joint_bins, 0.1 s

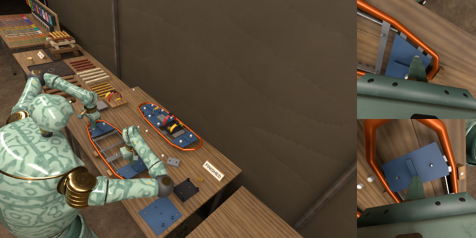R joints 89 39 -72 124 -142 129 142, 428 -140 878, 0 0 -100, -96 27 0, 0. L joints 128 55 -118 123 124 -91 95, 445 241 879, 0 0 -100, -6 100 0, 0. Torso joints 205. Base. Camera -78 -744 1829, 64 45 -62, 64 -75 12

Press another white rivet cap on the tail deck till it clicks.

129 128 128 128 128 128 128 0 128 128 128 128 128 128 128 0 128 128 128 128
